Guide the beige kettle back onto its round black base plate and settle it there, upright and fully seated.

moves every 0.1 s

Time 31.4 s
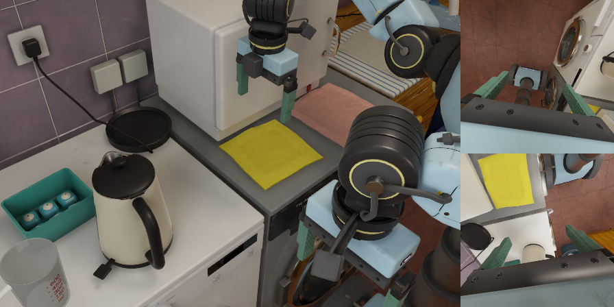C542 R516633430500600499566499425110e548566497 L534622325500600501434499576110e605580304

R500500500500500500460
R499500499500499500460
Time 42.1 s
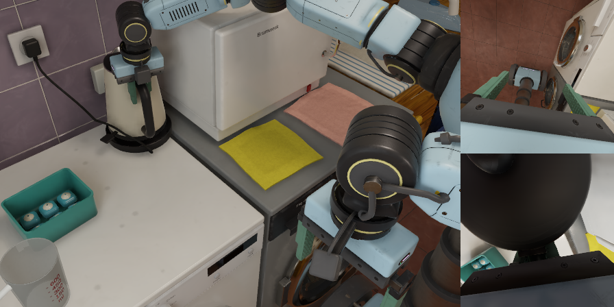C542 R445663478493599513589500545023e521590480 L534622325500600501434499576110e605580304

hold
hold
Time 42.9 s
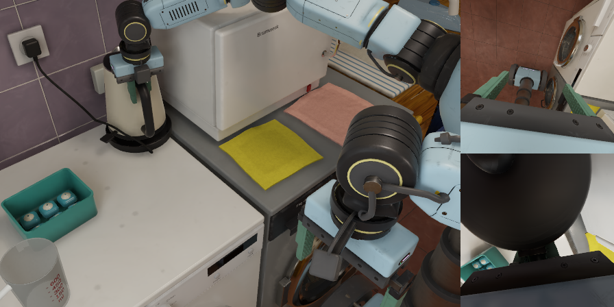C542 R445663478493599513589500545023e520590480 L534622325500600501434499576110e605580304

R500497499
R500500499502500501500
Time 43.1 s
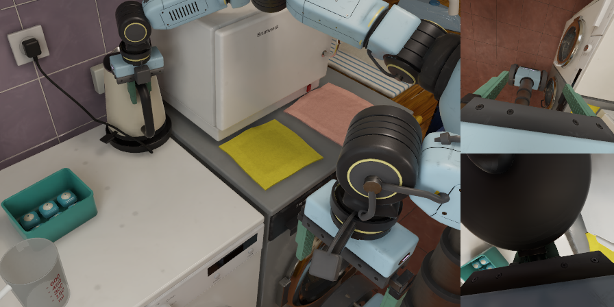C542 R445663478493599513589501545023e520590480 L534622325500600501434499576110e605580304

R501503499
R500504500502500501500
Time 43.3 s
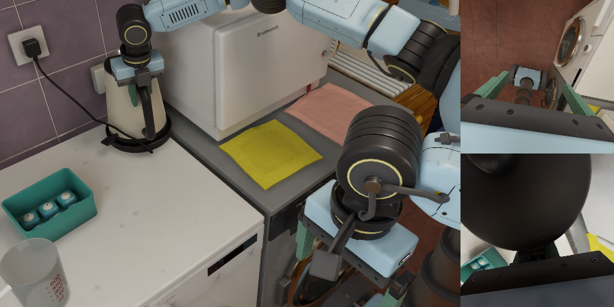C542 R445665478493599512589500545023e520590480 L534622325500600501434499576110e605580304

R500503500
R500500500
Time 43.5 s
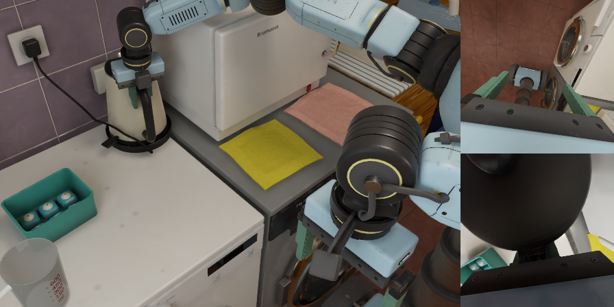C542 R445667478494599512589500545023e520591480 L534622325500600501434499576110e605580304

hold
R500497500502500501500
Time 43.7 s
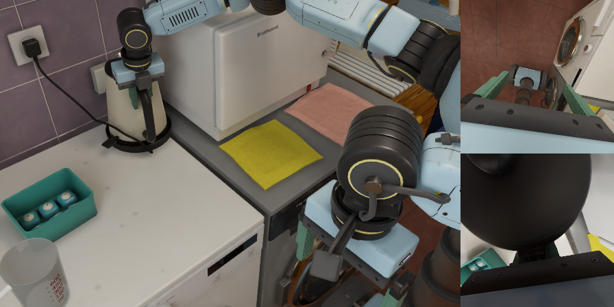C542 R445667478493599512589500546023e520591480 L534622325500600501434499576110e605580304

hold
hold
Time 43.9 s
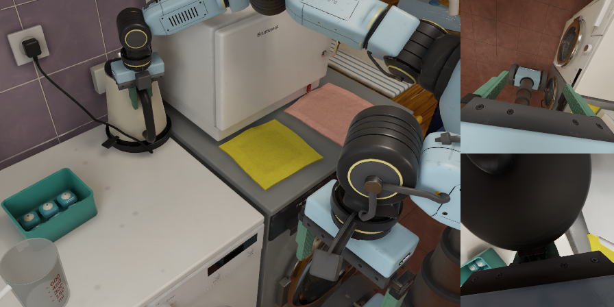C542 R445667478494599513589500546023e520591480 L534622325500600501434499576110e605580304

R500500500499500500540
R500500500499500500540
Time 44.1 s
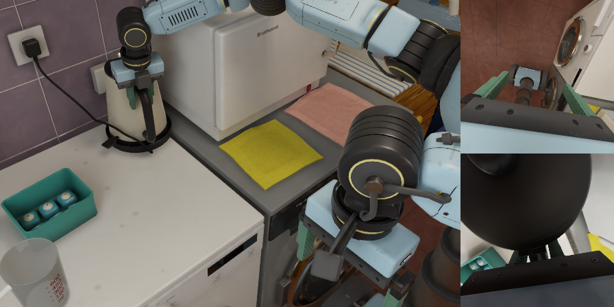C542 R445667478494599511589501546040e520591480 L534622325500600501434499576110e605580304

R500500501501500500540
R500500501501500500540
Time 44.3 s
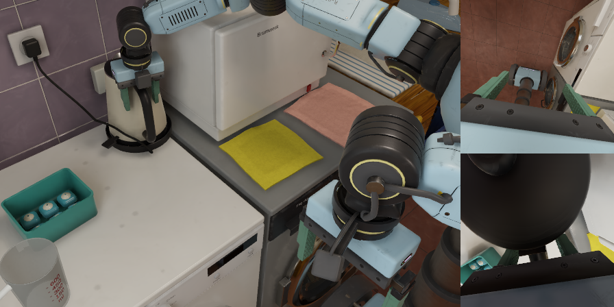C542 R445666478494599512589500546069e520591479 L534622325500600501434499576110e605580304

R500497500501500500540
R502492499500500500533
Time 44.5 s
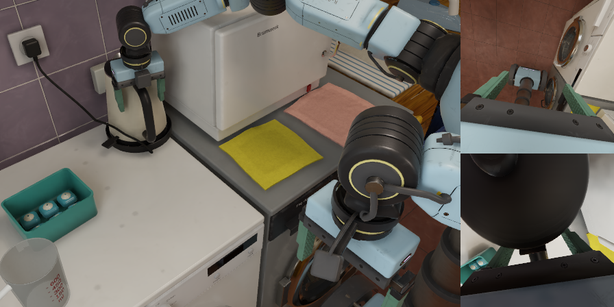C542 R445665478494599512589500546098e520591480 L534622325500600501434499576110e605580304

R502484497
R503477496
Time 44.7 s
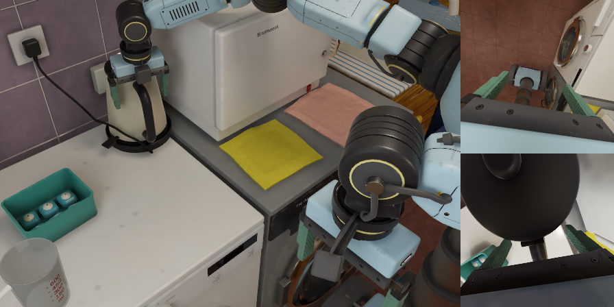C542 R445662477494599512589500546109e520590480 L534622325500600501434499576110e605580304

R504468493
R506461491
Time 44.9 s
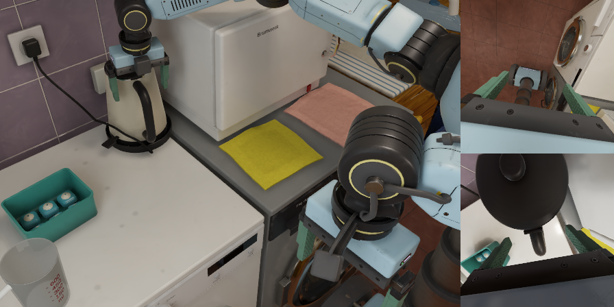C542 R446656476494599512589500546109e522588482 L534622325500600501434499576110e605580304

R506459489e506480500
R506461489
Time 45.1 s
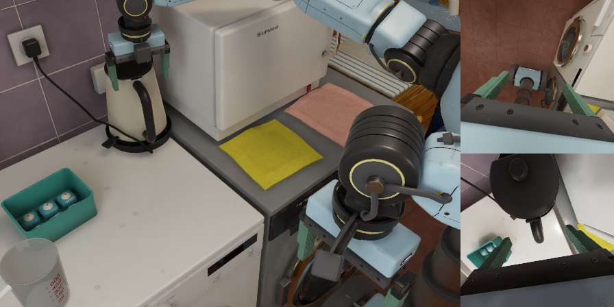C542 R447645473493599512589501546109e523584482 L534622325500600501435499576110e605580304

R506466490
R505474492
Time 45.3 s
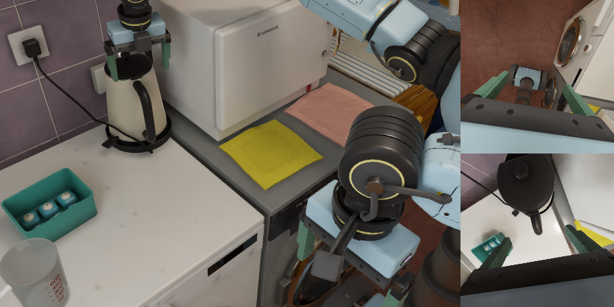C542 R449638470494599512589500546109e524580482 L534622325500600501435499576110e605580304

R503482494
R502489496
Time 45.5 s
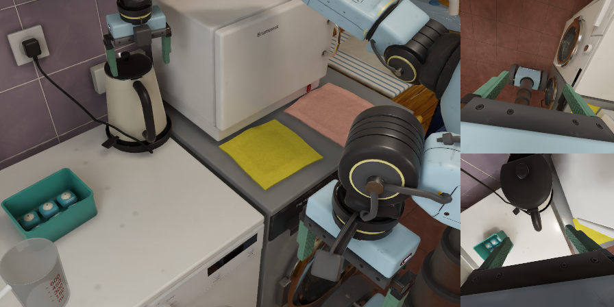C542 R449635469494599512589500546109e525578481 L534622325500600501434499576110e605580304

R501495498
R500499500500501500500
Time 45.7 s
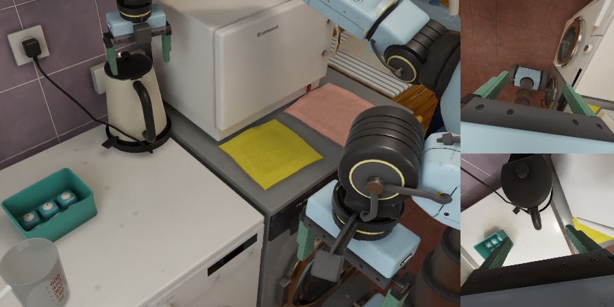C542 R449634469494599512589500546109e525578481 L534622325500600501434499576110e605580304

R500500500
hold
hold
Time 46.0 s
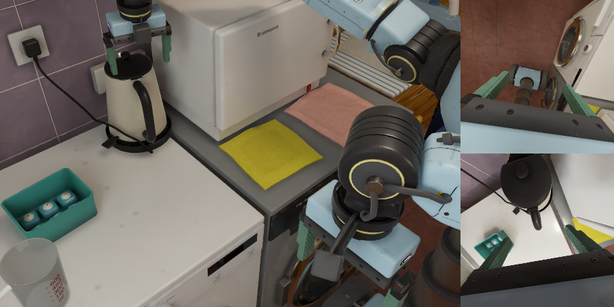C542 R449634469494599512589500545109e525578481 L534622325500600501434499576110e605580304

hold
R500501500
hold
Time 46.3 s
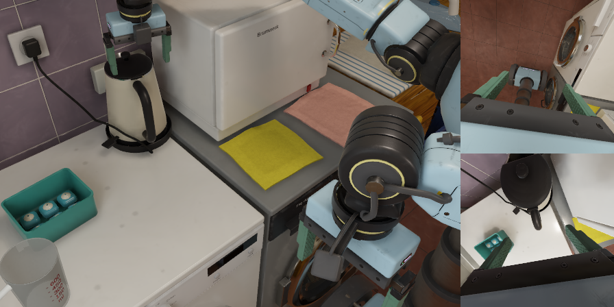C542 R449634469494599512589500545109e525578481 L534622325500600501434499576110e605580304

R500501500
hold
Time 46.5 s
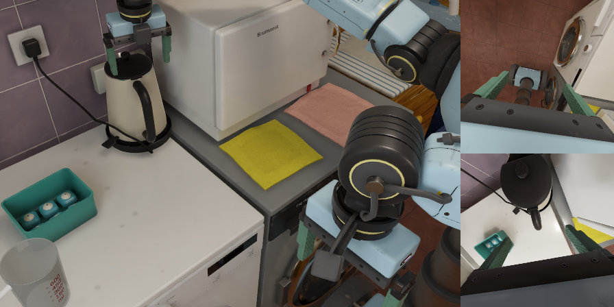C542 R449634469494599512589500545109e525578481 L534622325500600501434499576110e605580304

hold
hold
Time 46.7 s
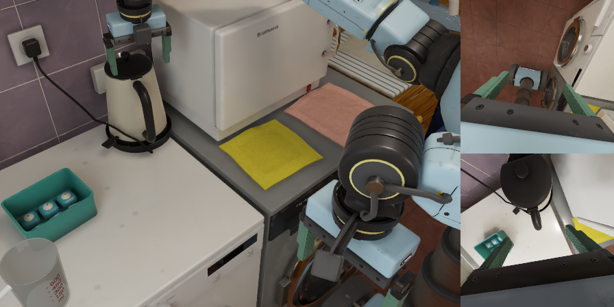C542 R449634469494599512589500545109e525578481 L534622325500600501434499576110e605580304

hold
hold
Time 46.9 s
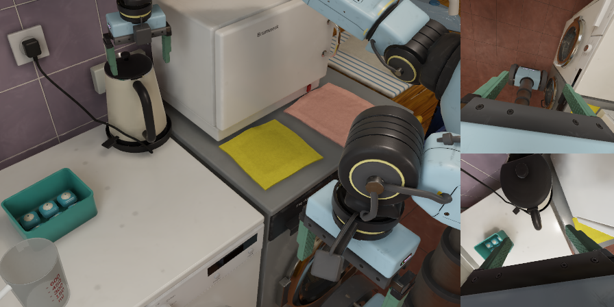C542 R449634469494599512589500545109e525578481 L534622325500600501434499576110e605580304

hold
hold
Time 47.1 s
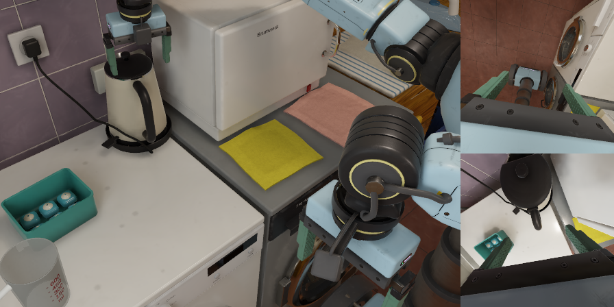C542 R449634469494599512589500545109e525578481 L534622325500600501434499576110e605580304

done
